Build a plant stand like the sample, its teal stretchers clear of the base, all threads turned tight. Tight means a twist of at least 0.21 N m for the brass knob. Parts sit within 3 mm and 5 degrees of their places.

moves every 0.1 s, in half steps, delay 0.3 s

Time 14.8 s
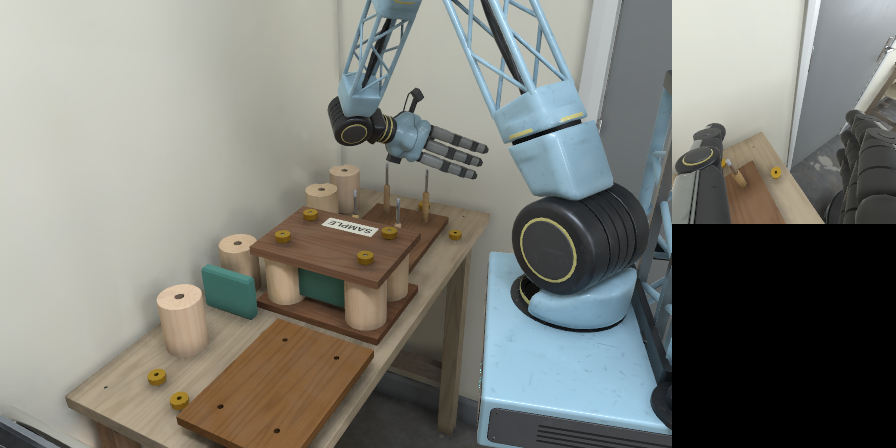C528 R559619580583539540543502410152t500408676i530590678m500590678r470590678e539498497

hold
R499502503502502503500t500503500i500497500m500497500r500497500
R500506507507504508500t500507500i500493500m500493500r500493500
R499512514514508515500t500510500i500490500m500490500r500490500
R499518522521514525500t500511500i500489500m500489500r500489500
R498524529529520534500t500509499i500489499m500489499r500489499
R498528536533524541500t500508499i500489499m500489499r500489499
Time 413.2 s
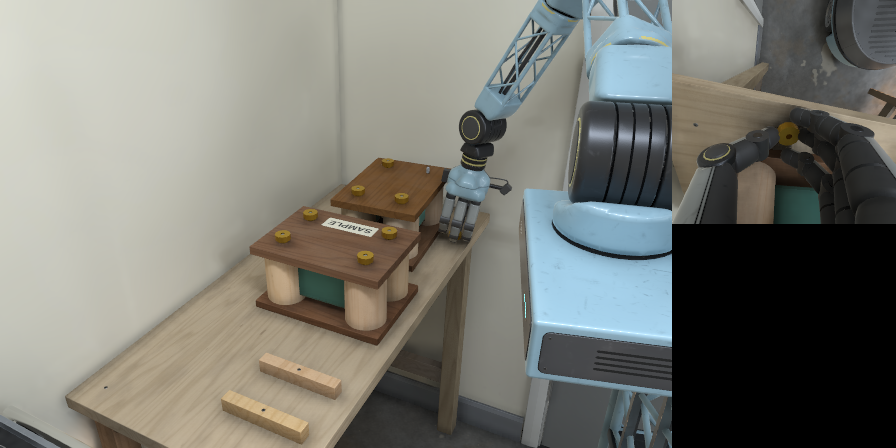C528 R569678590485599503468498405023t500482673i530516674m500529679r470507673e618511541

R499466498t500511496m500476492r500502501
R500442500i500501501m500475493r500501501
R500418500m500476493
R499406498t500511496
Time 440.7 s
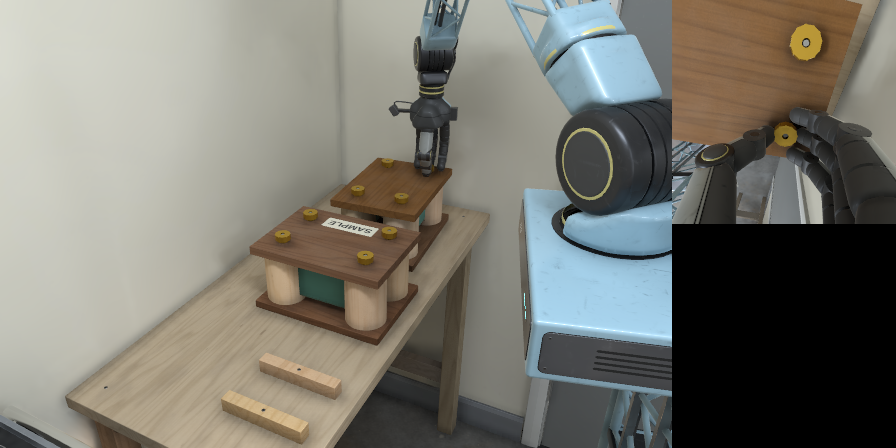C528 R552641609500600499547501588025t500477676i530516676m500525678r470515676e556492526

R501498502501606497500t500508497m500490497
R501498502500606500500t500507498m500491498
R501498502500604500500t500506498i500501500m500492498r500501500
R503496501500602500500e457516490
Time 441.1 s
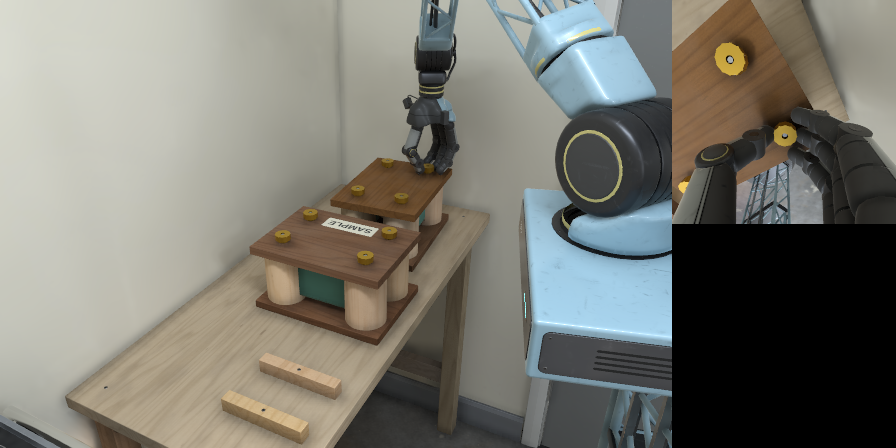C528 R551641609499600500595501532025t500476676i530518677m500525679r470517677e545494523

R500496500501602497500t500505498m500493498
R502498499501602497500
R502498499499600498500r500501500
R502498499500598500500t500506498
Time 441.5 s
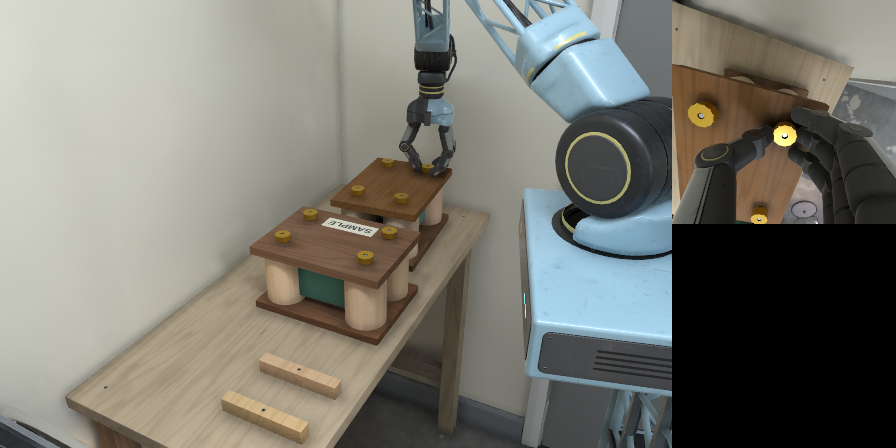C528 R551640609499600500592501460026t500476676i530518677m500525679r470518677e536498521

R502498499502598499500t500507498m500492497r500499500
R502498499502598499500t500508498r500499500
R502498499499598498500i500499500
R502498499500576500500
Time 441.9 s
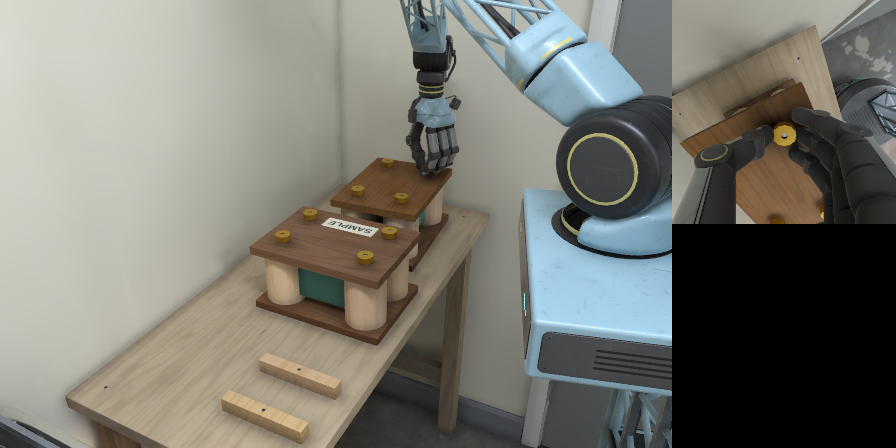C528 R551641609499600500543501410026t500475676i530518677m500524679r470518677e527503519

R501498497500540500500
Rt500507498i500501500
Rt500506498m500493498r500501500
R499498498
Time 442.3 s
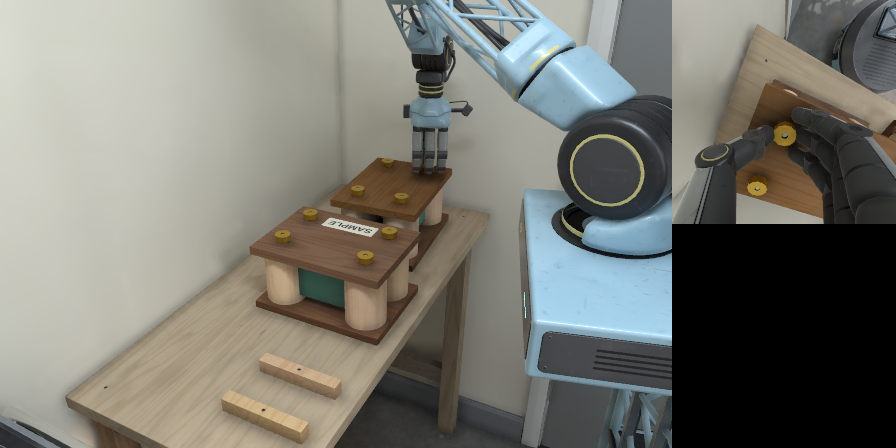C528 R551641609500600501483501401025t500475676i530518677m500524679r470517677e521507517

R499498498500496500500t500503499m500497499
R500498500500494500500t500501500i500499500m500499500r500499500
R500498500500492500500t500499500i500499500m500501500r500499500
R500498500500490500500i500501500r500501500
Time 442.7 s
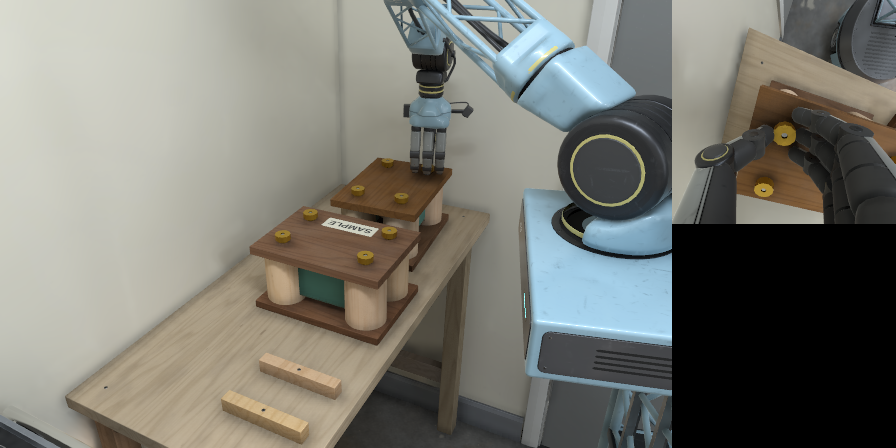C528 R551641609500600501483500401026t500475676i530519677m500524679r470518677e521508517

R500498500500472500500t500499500m500501500r500502500
R502500499500438500500t500498500i500502500m500501500r500503500
R502500499500414500500t500495499i500506500m500505499r500506500
R502500499500404500500t500493499i500509500m500507499r500510500
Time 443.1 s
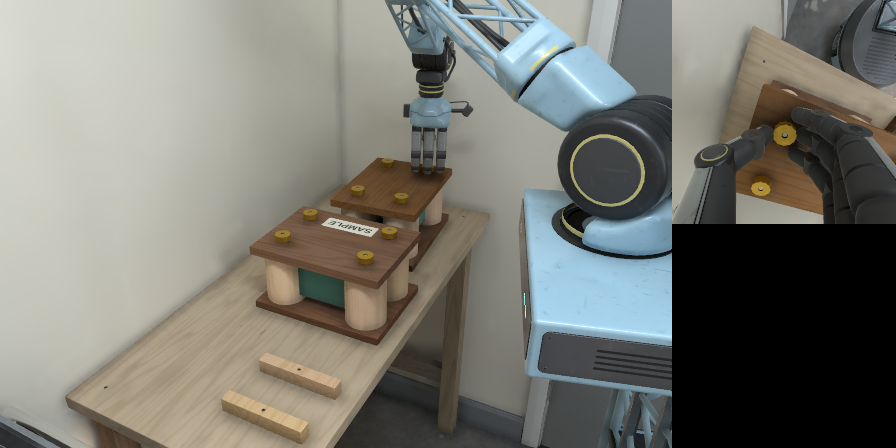C528 R551640609500600501494501400028t500474677i530519677m500526679r470518677e522507517

R498500501500402500500i500509501m500505499r500509501
R500500500498400501500t500497500m500501500
R500500500498400501500r500503501
R502500499500400500500
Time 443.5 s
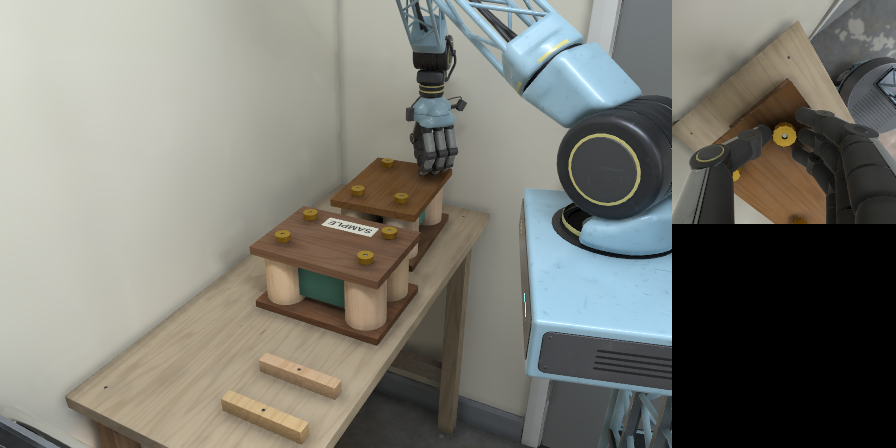C528 R551640609500600501562501422040t500468676i530528677m500532678r470528677e529501519

R499498498501400502500i500501500m500499500r500501500
R499498498498398501500
R500500500498398501500e556480513
R500500500498396501500
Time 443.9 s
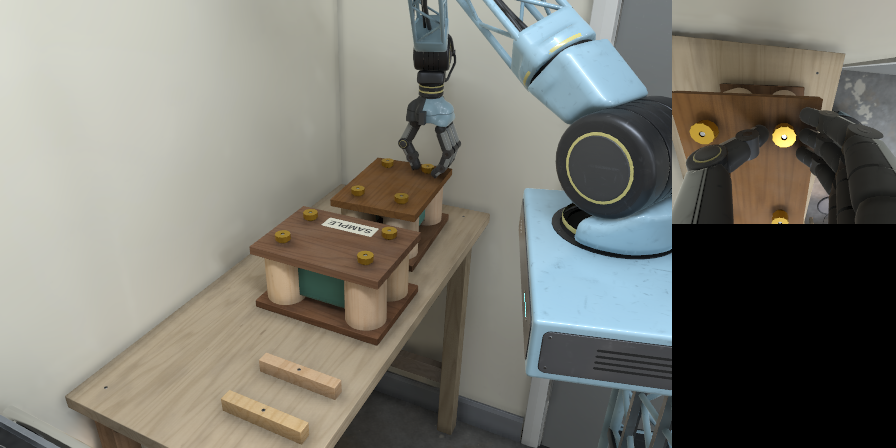C528 R551640609500600500596500473040t500467676i530529678m500531678r470529678e538497522

R502500499499394503500
R499500498499394503500
R499500498499394503500
R499500498500394500500
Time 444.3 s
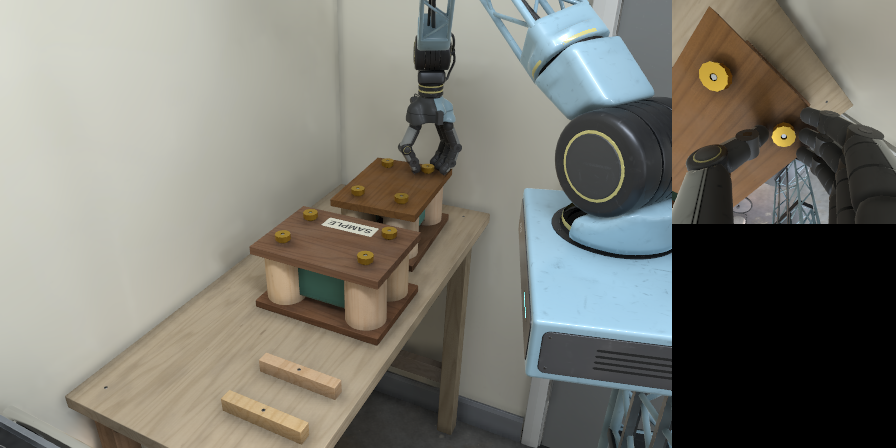C528 R552640609500600500589500545039t500467676i530530678m500530678r470530678e549493524

R500500500500394500500
R497500499498394501500
R500498500499392503500
R502498499499390503500
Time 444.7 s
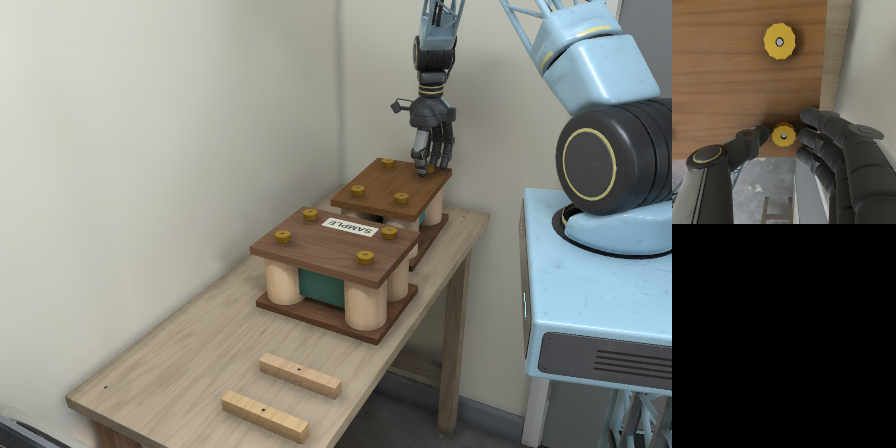C528 R551641609501600500524500597039t500467676i530530678m500530678r470530678e559491526

R502498499498390501500
R499500498498390501500
R497502499498390501500
R500500500499390503500
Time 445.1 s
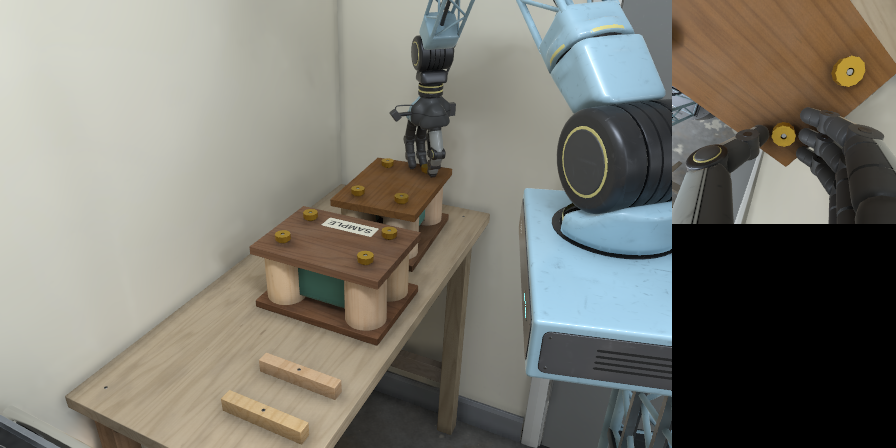C528 R551640609501600499449501586039t500467676i530530678m500530678r470530678e569490529

R500500500499392503500
R502500499501394502500e557508511
R499500498500394500500
R499500498500394500500
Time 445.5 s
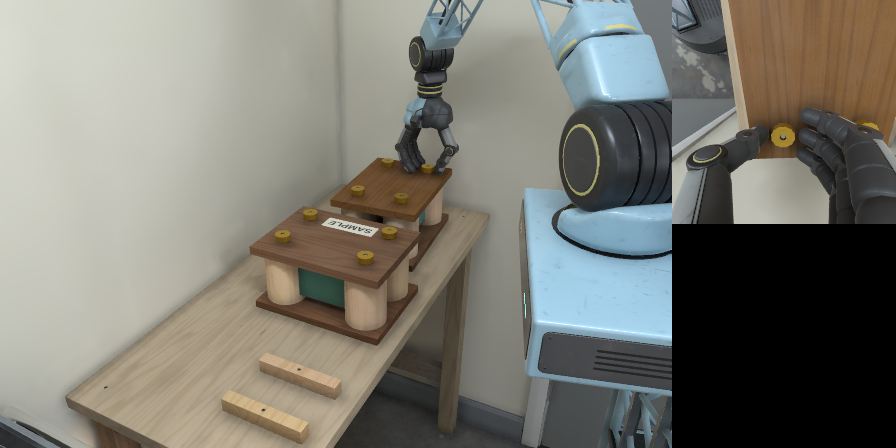C528 R551640609500600500406500535039t500467676i530530678m500530678r470530678e580491531

R499500498498394501500
R500502500498394501500
R500500500499396503500
R500500500499398503500
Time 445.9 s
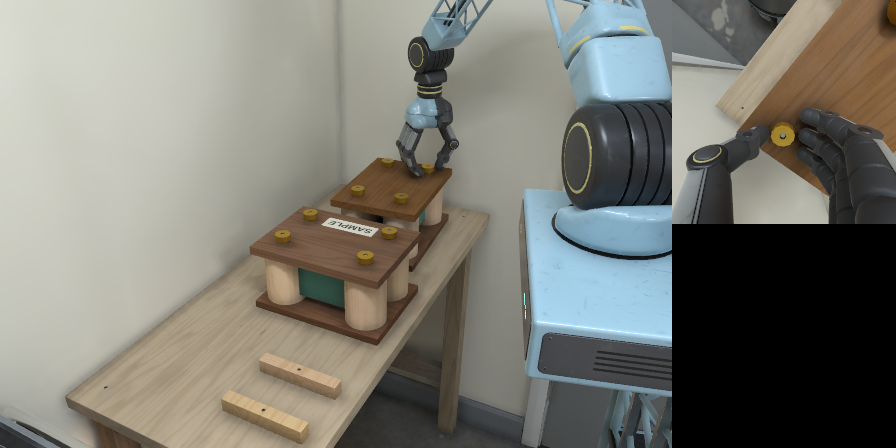C528 R551640609501600500412501452039t500467676i530530678m500530678r470530678e590493533

R499500498498398501500
R499500498500398500500e553524511
R497500499501398502500
R502500499499400503500
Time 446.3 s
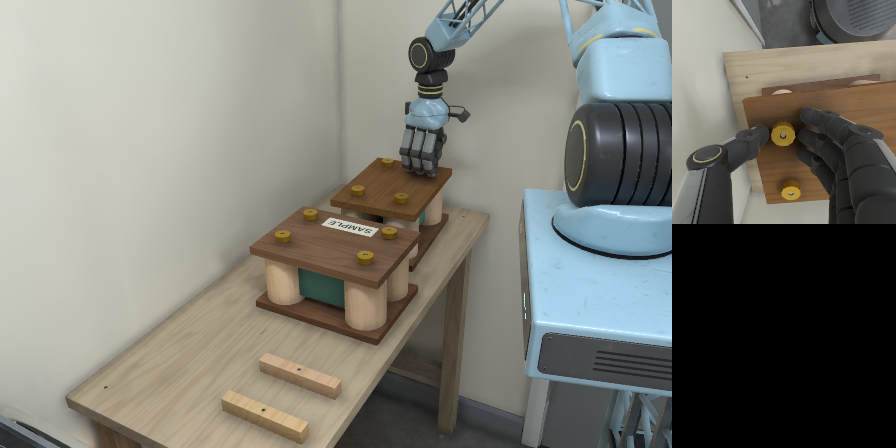C528 R551640609500600500458500409039t500467676i530530678m500530678r470530678e600497535

R500500500498402501500
R500500500500410500500
R497500499501442502500
R500500500500476500500
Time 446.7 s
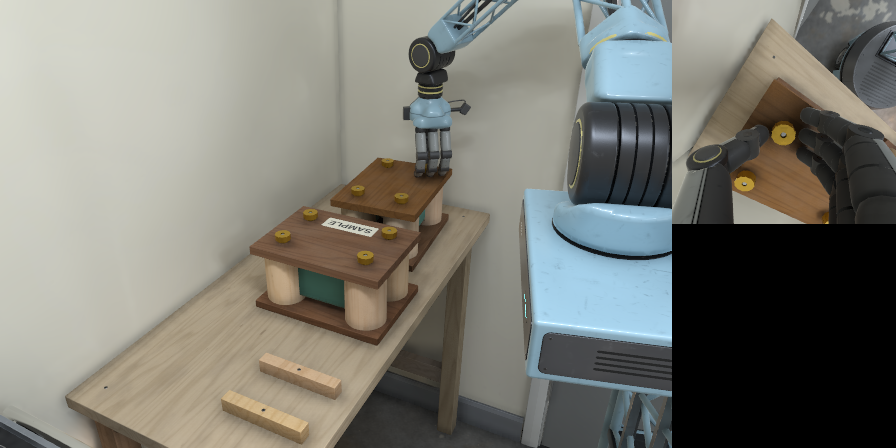C528 R551640609500600500536500407039t500467676i530530678m500530678r470530678e610502538

hold
hold
R501500497500504500500t500502500i500499500m500498500r500498500
R502498499501508502500t500506500i500496500m500495500r500495500
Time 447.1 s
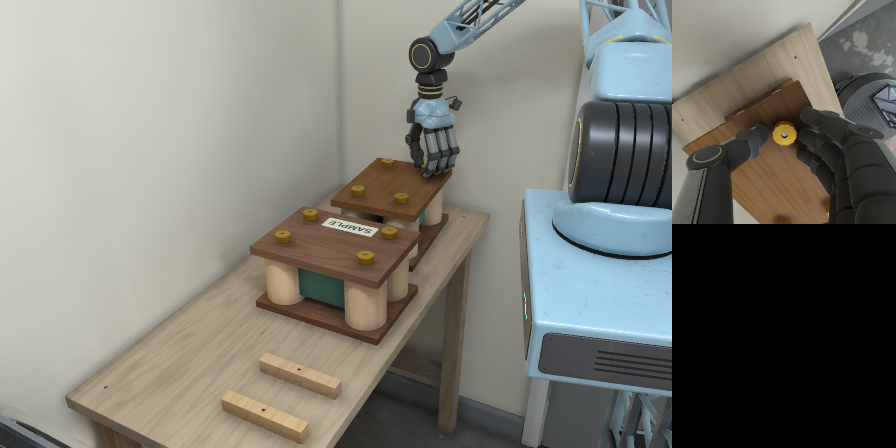C528 R551640609500600500553500415039t500467676i530530678m500530678r470530678e613504538

R500500500500510500500m500495500
R502500499500514500500t500506500i500496500m500495500r500495500
R500500500500544500500t500506500i500496500m500495500r500495500
R500498500500576500500i500496500m500499500r500495500
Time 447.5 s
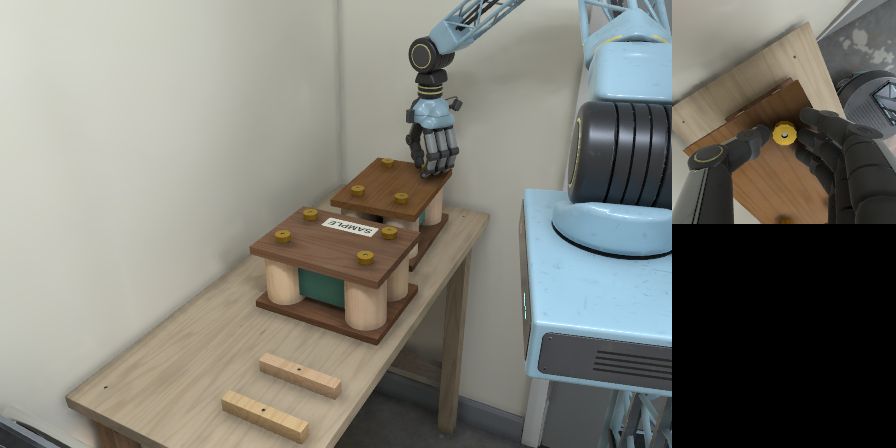C528 R551640609500600501548500412031t500472676i530527678m500526678r470526678e612504538

R500498500500596500500t500500499i500496500
R502500499499600498500t500506498i500499500m500496499
R503500498501602497500t500515494i500495498m500491497r500495498e457478493
R501498497501602497500t500523491i500492497m500487496r500491497
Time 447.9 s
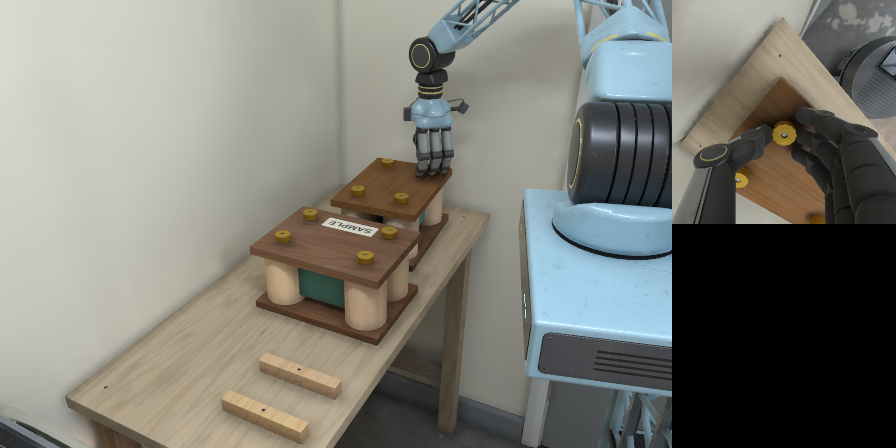C528 R551640609500600500497500400029t500473676i530522678m500526679r470521678e607500537

R498498497500602500500t500520492m500489496r500493497
R498498497500602500500t500519493m500488496r500495498
R497498495502604499500t500516494i500499500m500488497r500499500
R497498495501604497500t500514496i500501501m500488497r500501501
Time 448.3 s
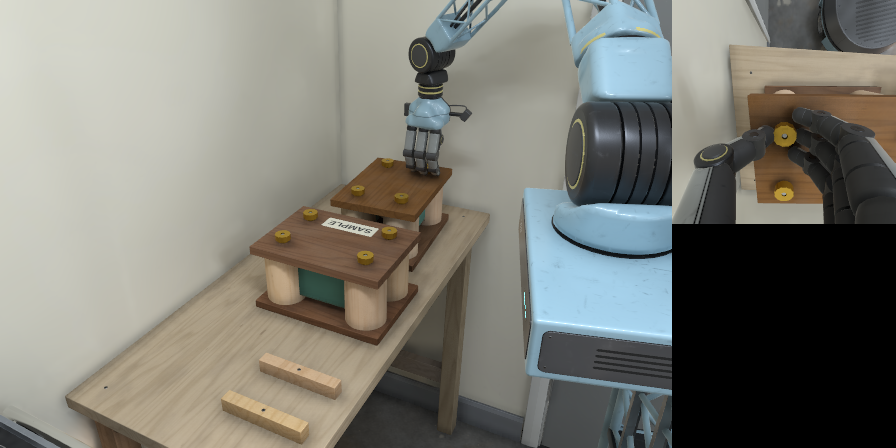C528 R552641610500600500438500422024t500477675i530516675m500524678r470514676e598496535

R497498495499606498500t500512496i500502501m500490498r500502501
R495498496499606498500t500511496i500502501m500490497r500502501
R495498496502606499500t500509497i500503501m500492498r500503501
R495498496502606499500t500507498i500503501m500493498r500503501
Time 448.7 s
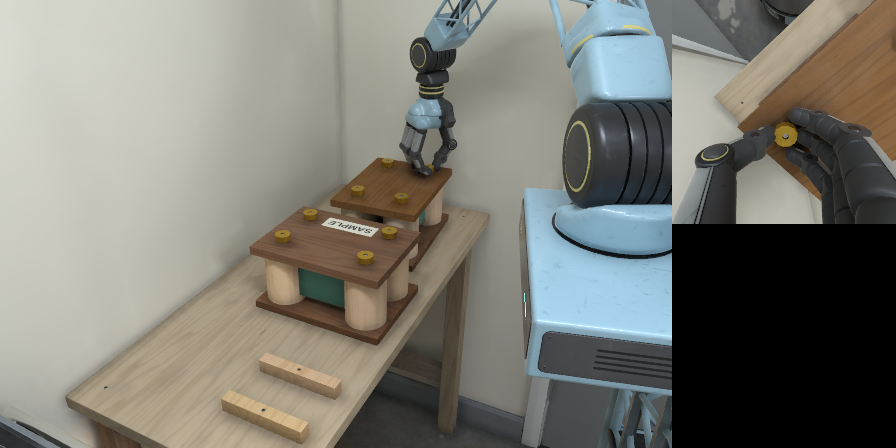C528 R552641609500600500400500494024t500478676i530516676m500525678r470514676e588493533

R496498498501608497500t500506498i500503501r500503501
R495498499499610498500m500492498
R495498499499610498500t500506498i500502500r500502500e452498489
R497498499502610499500m500493498
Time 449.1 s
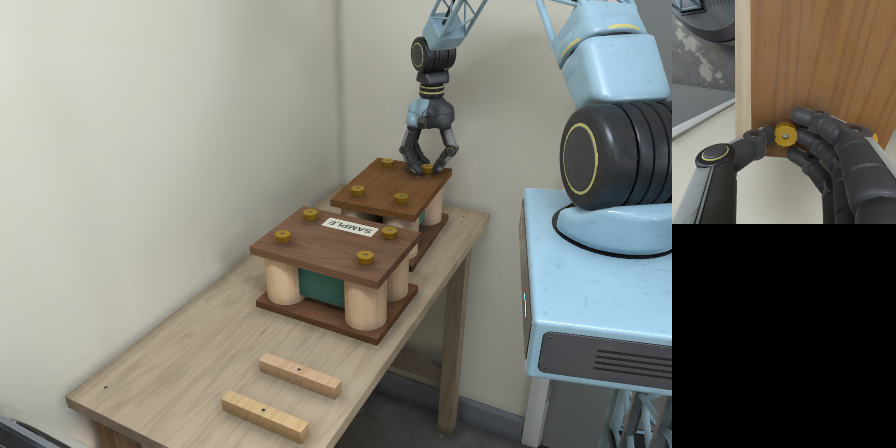C528 R552641609500600500418500557025t500477676i530519677m500525678r470517677e577491530

R497498499502610499500t500507498
R497498499502610499500t500509497i500499500m500492498r500499500
R498498501499610498500t500510497i500498500m500491498
R498498501499610498500r500498500
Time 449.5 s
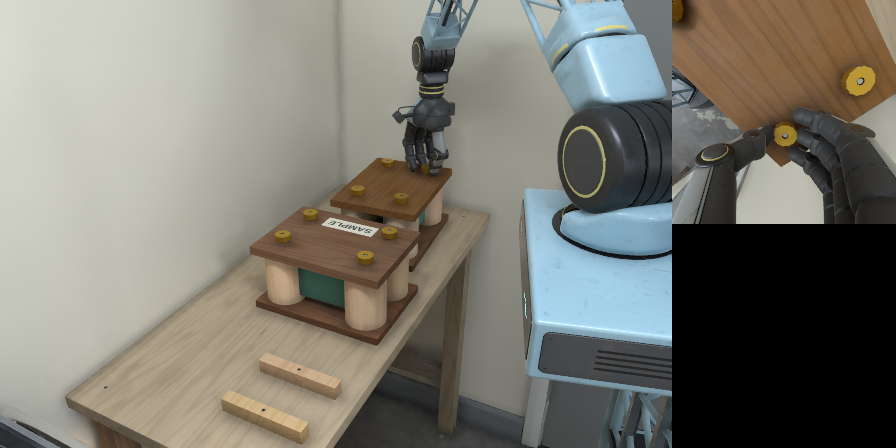C528 R552641609500600500491500600025t500476676i530520677m500525678r470518677e567490528

R498498501502608499500
R500498500502606499500
R501498502502606499500t500508497m500492498
R501498502499606498500t500507498i500501500m500493498r500501500
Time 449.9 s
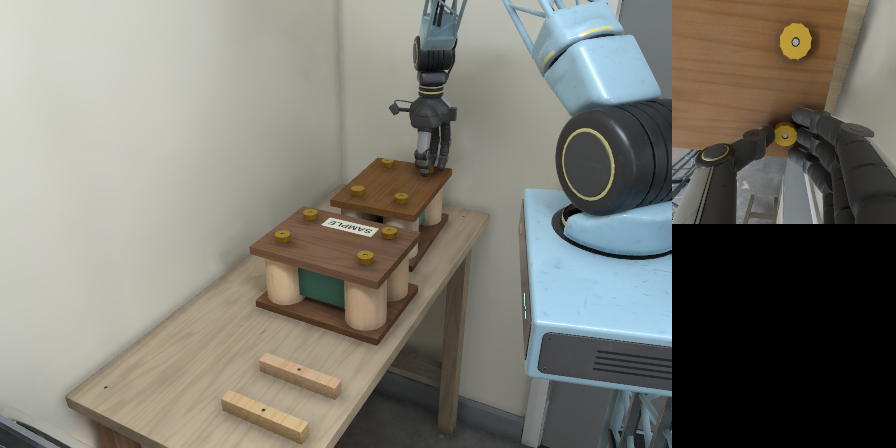C528 R551641609499600500563500577025t500477676i530519677m500525679r470517677e556492526

R503496501499606498500t500506498i500502500
R503498501500606500500t500505498m500494498r500502500e457514490
R503498501502604499500t500505498
R503498498501602497500i500501501m500493498
